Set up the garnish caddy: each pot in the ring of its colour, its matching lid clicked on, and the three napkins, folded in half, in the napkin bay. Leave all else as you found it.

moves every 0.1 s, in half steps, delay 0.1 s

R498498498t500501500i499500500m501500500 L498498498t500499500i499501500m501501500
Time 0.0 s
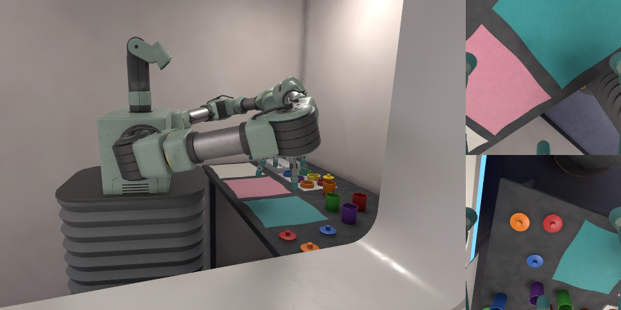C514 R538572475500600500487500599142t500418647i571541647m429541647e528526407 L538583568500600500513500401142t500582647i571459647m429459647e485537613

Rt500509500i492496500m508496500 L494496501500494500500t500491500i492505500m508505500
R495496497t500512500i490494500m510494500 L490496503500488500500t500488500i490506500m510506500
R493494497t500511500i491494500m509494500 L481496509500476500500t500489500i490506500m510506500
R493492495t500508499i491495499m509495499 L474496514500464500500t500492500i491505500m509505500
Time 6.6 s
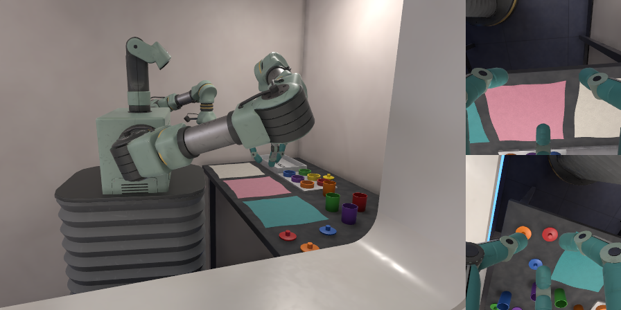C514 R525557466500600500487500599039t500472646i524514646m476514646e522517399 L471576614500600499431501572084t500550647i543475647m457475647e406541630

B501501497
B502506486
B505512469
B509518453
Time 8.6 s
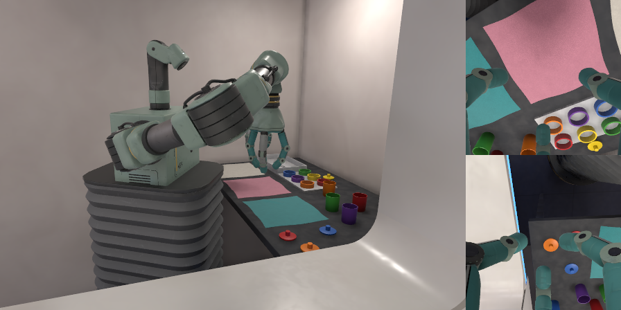C514 R521557452500600500526500597039t500472646i524514646m476514646e493517390 L527577609499600500464500593084t500550647i543475647m457475647e472541648

B504508463
B505510451
B507512441
B508514433
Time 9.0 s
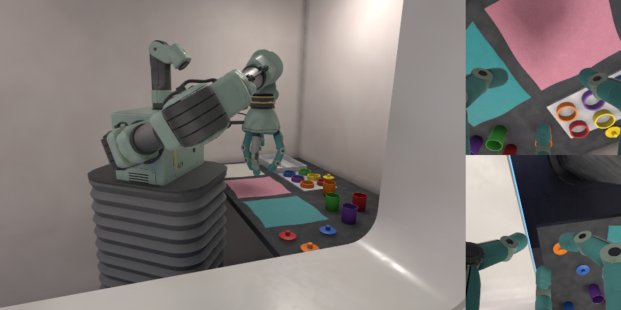C514 R516557445500600500537500593039t500472646i524514646m476514646e483517387 L541576600500600500475500597084t500550647i543475647m457475647e488541646

B509516427
L496496499 B509516425
B509515425
B508514428
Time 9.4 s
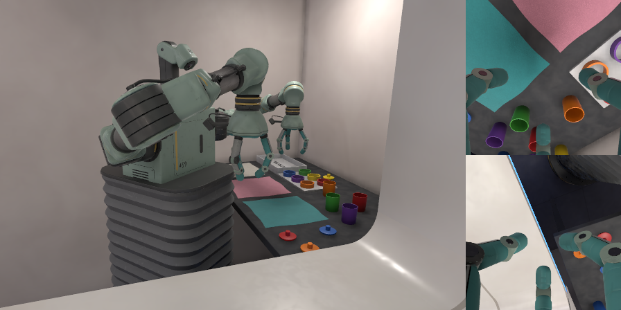C514 R506557434500600500556500583039t500472646i524514646m476514646e462517385 L564577581499600500496500600084t500550647i543475647m457475647e522541637

B507514434
R494498499 B507512443
B506510453
B504507465
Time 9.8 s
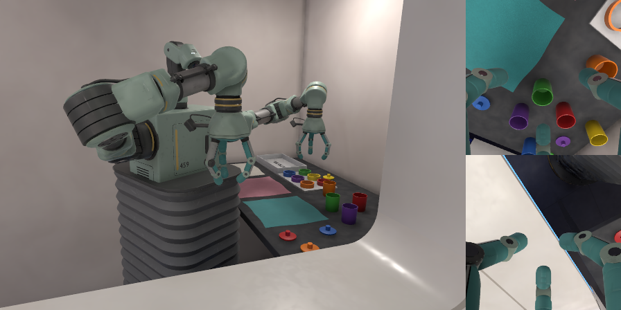C514 R496556427500600500571500571039t500472646i524514646m476514646e442517387 L580576560499600500515500599084t500550647i543475647m457475647e551541622

B502505478
hold
hold
hold
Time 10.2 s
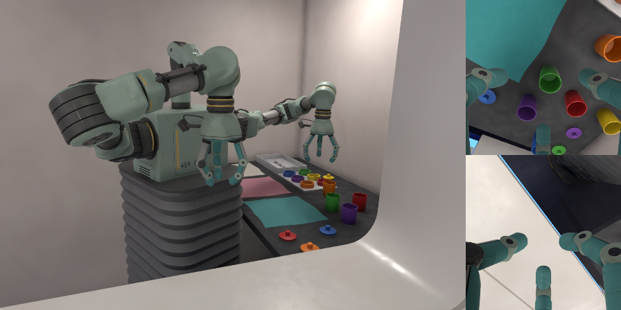C514 R492557425500600500575500567039t500472646i524514646m476514646e435517389 L584576553499600500521500598084t500550647i543475647m457475647e561541615

hold
hold
Lt500499500i499501500m501501500
L502504498t500495500i496503500m504503500
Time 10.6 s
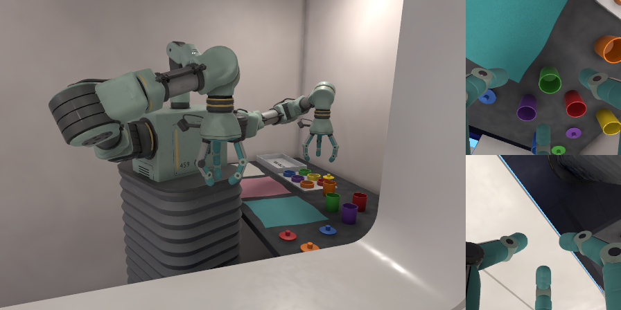C514 R492557425500600500574500567039t500472646i524514646m476514646e435517389 L584576553500600500521500598084t500550647i543475647m457475647e560541615

L507512495
L517526489t500499500i499500500m501500500
L524536484t500493499i491505499m509505499
L534548481t500498500i498501500m502501500
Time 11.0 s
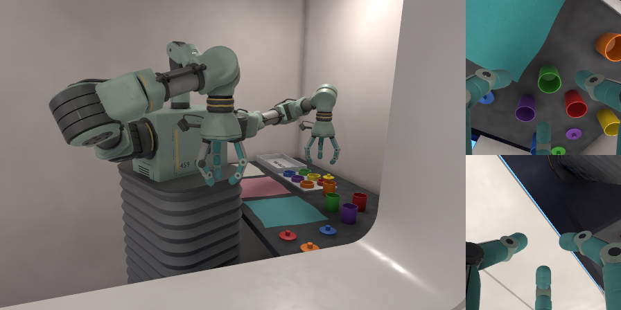C514 R492557425500600500574500567039t500472646i524514646m476514646e435517389 L586579552499600500521500598076t500546647i540477647m460477647e561541615

L541558478t500494499i492504499m508504499
L543566475t500501500i502499500m498499500
L541572476500502498500
L533574479
